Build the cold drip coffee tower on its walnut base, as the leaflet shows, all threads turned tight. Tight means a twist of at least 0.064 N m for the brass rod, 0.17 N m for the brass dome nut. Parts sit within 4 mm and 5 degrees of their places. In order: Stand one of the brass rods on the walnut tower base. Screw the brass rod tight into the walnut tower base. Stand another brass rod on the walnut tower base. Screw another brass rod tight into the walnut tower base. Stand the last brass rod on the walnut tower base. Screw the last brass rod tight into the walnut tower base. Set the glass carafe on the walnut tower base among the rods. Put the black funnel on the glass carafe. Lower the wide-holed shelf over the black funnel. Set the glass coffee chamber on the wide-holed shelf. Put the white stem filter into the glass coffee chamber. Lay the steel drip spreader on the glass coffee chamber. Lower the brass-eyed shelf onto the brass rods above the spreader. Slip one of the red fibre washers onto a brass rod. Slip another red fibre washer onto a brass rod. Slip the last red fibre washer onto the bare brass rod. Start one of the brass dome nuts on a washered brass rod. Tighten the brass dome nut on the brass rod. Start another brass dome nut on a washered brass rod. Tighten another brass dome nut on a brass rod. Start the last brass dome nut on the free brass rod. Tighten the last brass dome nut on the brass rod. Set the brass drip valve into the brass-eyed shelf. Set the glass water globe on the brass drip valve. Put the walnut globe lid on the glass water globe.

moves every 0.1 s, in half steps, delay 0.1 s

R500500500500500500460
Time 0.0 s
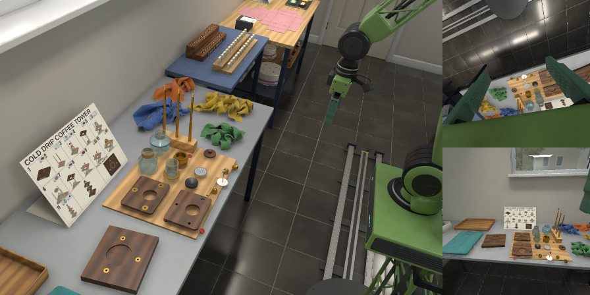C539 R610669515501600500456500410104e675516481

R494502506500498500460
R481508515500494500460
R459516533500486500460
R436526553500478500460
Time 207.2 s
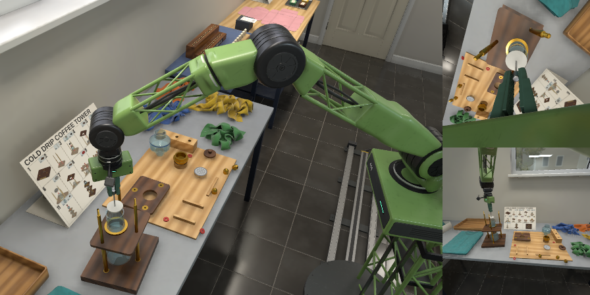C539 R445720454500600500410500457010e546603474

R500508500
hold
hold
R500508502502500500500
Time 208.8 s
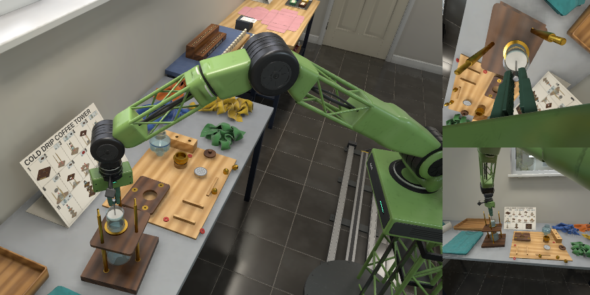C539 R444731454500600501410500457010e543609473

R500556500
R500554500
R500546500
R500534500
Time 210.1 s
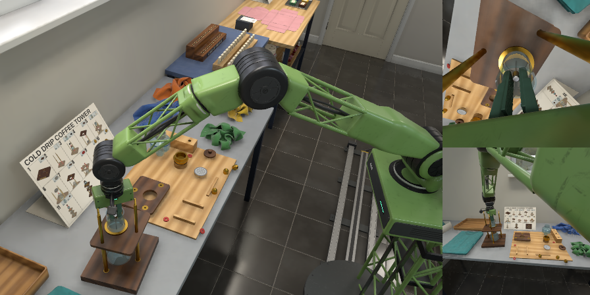C539 R444747454500600500410501457017e538619472

hold
hold
hold
R500482500
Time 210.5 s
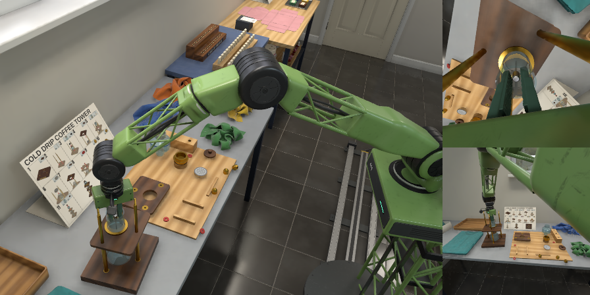C539 R444747454500600500410501457017e538619472

R500460500
R504430502
R510414507
R531424520
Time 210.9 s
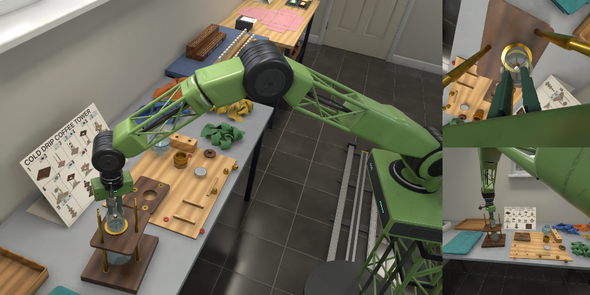C539 R445736455500600500410500457017e541614472

R556452534500500500540
R577494548500500500540
R590526557500500500540
R598546561500500498540
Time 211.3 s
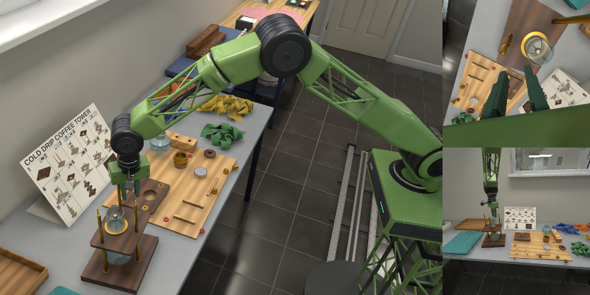C539 R458729463500600500410500457035e549598477

R604550564500500498532
R605552564
R603554566
R599556570
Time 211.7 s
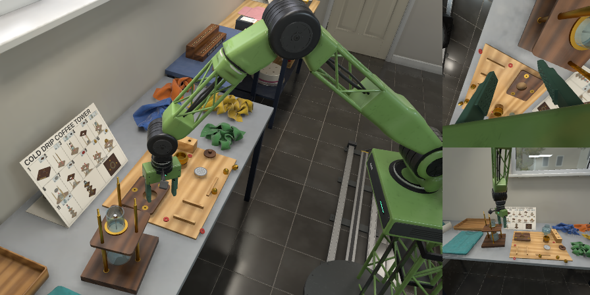C539 R480741477500600500410500457074e554589484

R592556577
R584556587500502500500
R571558596
R556558605
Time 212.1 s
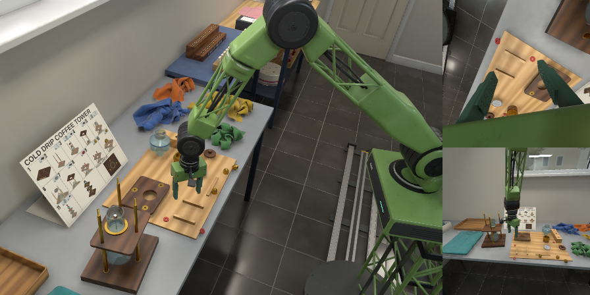C539 R498751492500600500410500457074e554587495

R542558611
R527556616
R515556621
R509554623
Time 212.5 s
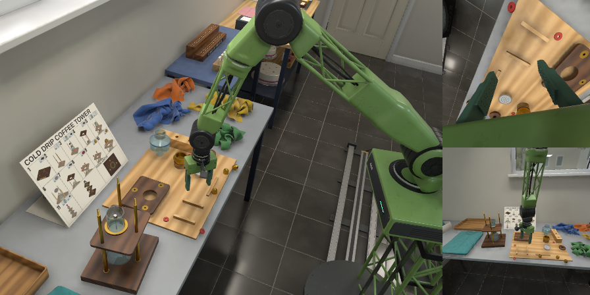C539 R507764516500600500410500457074e550593513

R505554623
R503552623
R505552623
R505550617
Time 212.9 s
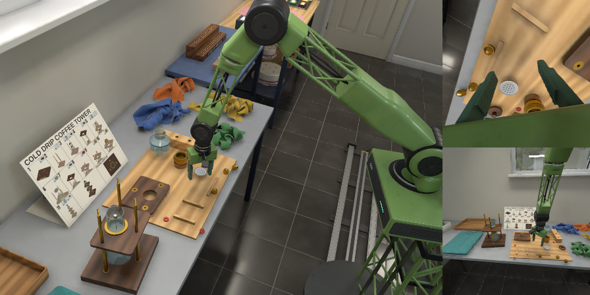C539 R509777546500600500410500457074e547603534

R504546607
R502534578
R502520550
R500508522
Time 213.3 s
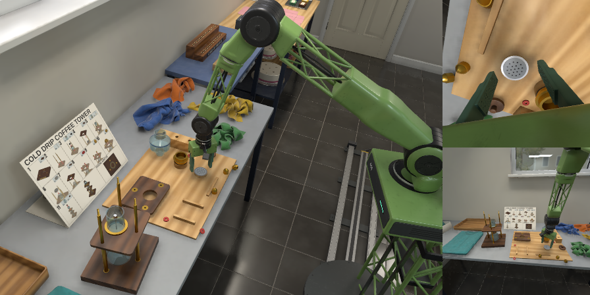C539 R510786566500600500410500457074e547613552

hold
hold
hold
R502516498
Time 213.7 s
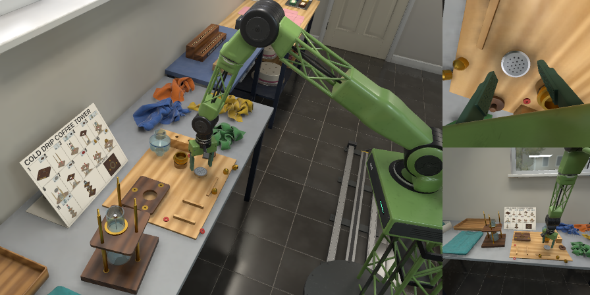C539 R510787568500600500410500457074e547614554

R502532498
R500540498
R500534500
R500524500
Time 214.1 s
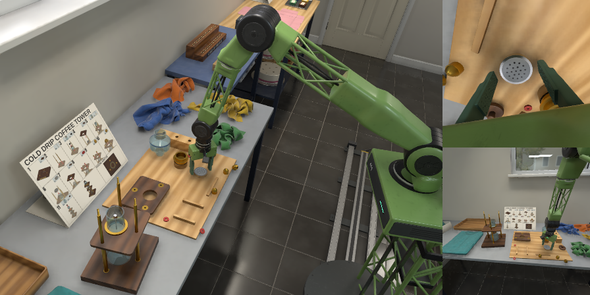C539 R510793568500600500410500457074e545619555

R500512500
R500504500
hold
R500500500500500500460
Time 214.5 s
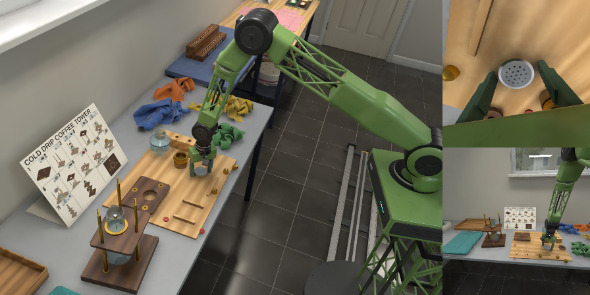C539 R510795568500600500410500457074e544622555

R500500500500500500460
R500500500500500500460
R500500500500500500460
R500500500500500500490
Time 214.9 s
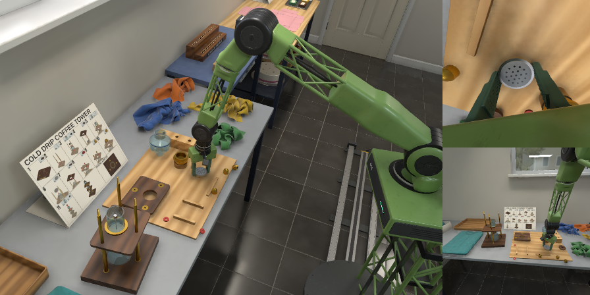C539 R510796568500600500410500457056e544622556

R500500500500500500490
R500500500500500500490
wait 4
R500482500
R500462498
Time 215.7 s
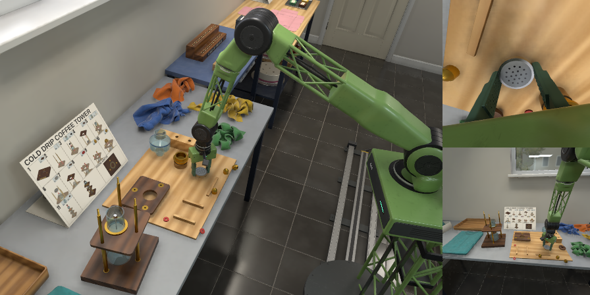C539 R510795568500600500410500457056e544622556

R499432492
R495414482500498500500
R489410459500494500500
R483420437500492498500
